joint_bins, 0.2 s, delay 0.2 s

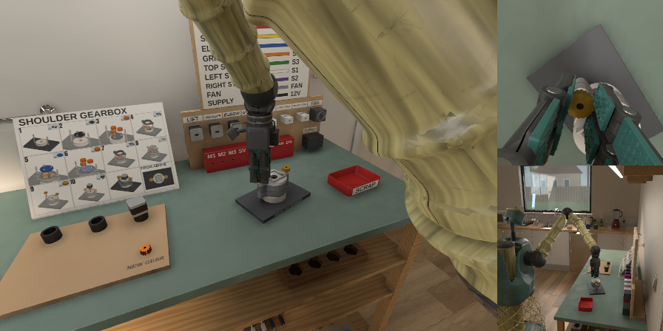R joints 138 13 -85 126 -125 53 -98, 207 -712 932, 0 0 -100, -45 -89 0, 21. Torso joints 524. Camera 365 -162 1263, -20 -86 -47, -97 24 -3

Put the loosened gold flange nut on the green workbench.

128 127 126 128 127 130 129 33 128
